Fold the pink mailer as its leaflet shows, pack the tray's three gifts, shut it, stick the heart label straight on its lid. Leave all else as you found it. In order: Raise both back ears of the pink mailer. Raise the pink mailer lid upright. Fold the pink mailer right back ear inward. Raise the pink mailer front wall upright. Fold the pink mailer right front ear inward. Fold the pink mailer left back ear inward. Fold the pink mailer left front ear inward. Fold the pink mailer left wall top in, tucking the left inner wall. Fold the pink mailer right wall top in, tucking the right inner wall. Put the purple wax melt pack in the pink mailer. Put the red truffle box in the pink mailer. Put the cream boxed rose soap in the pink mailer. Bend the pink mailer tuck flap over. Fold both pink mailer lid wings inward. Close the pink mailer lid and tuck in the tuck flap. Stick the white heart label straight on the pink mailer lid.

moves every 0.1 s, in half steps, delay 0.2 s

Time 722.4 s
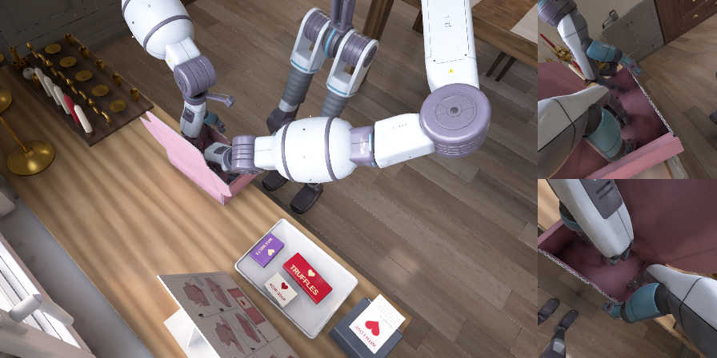C556 R466716447525576560445563444024t565545650i534629654m508550580e406607514 L479728407501600499578499438031t520466652i529414653m506414654e595621371

Ri491505497
R492508501i491503498
Ri491500500
R489506504i491497501
R486506507i491494502 L528556497
R484504510i491491503
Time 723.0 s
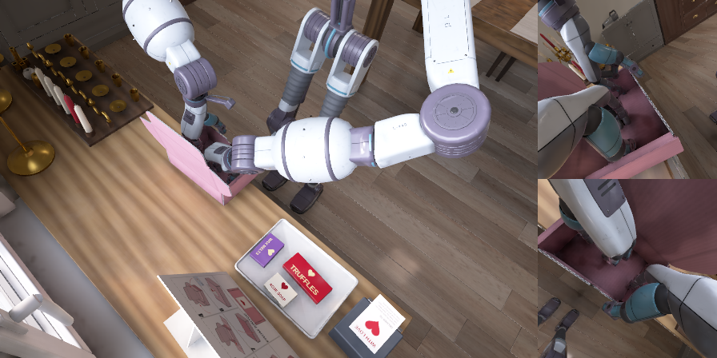C556 R466718447526575561446563445026t565545650i533633653m508550580e406608513 L479728407501600499578499438031t520466652i529414653m506414654e595621371

R484502510i492488503
R482502510i491490503m500499500
R481502513i492488503
R482504515i492495501 L530556494
R482504515i492498500m500501501
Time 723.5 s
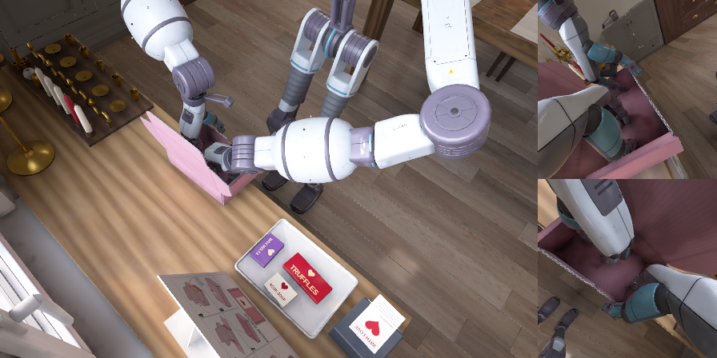C556 R465717447525575561446563444023t565545650i532626655m508550580e406607514 L479728407501600499578499438031t520465652i529414654m506414654e595621371

R481506513i492503498m500502502
R481506513i492507497m500503503
R479504513i492507497m500504504 L530556494
R479504513i492507497
R479506512i492507497
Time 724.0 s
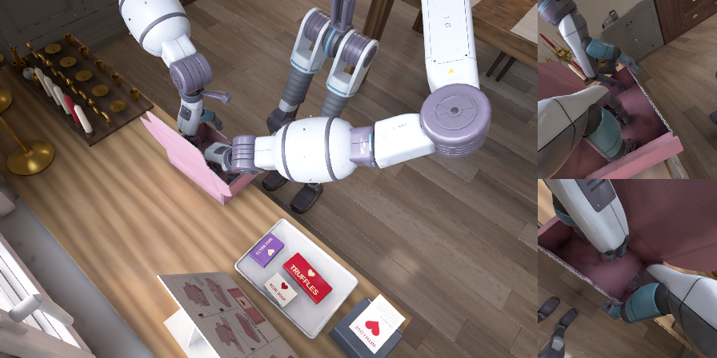C556 R464716449525575561447563444022t565545650i535626655m507550580e405606517 L479728407501600499578499438031t520465652i529414654m506414654e595621371

R480506509i492507497m501501502
Ri492507497m501498500
Ri492507497m501497498 L530556494
Ri492507497m500498497
hold
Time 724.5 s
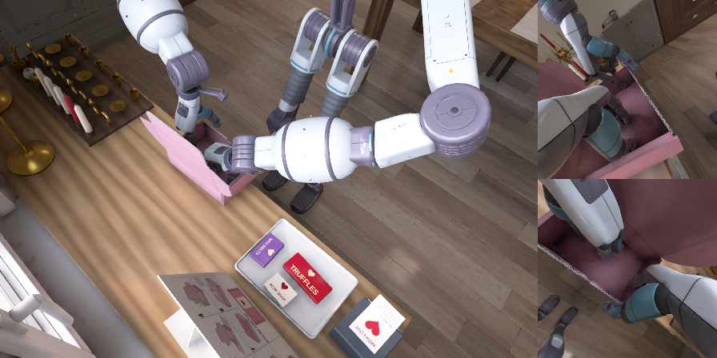C556 R462715451526575561447564444025t565545650i537630654m508552583e404606519 L479728407501600499578499438031t520465652i529414654m506413654e595621371

R487504500m499500499
R490498497 L528554497
R492496496501506510500 L527554497
R492502496495506521500
R492508494487504530500i492503498e503490484
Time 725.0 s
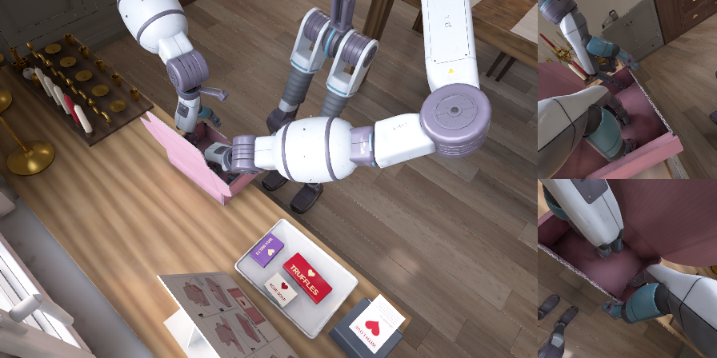C556 R462715451526574561447564445025t565545650i538631653m508550580e404606519 L479728407501600499578499438031t520465652i529414654m506413654e595621371

R492512496482504534500i491502499e505492484 L525554500
R492512494478504535500e505498484
R490514495478504535500i492507497e509506482 L525552500
R490514497481504532500i492507497e508510480
R490510497490504520500i492507497
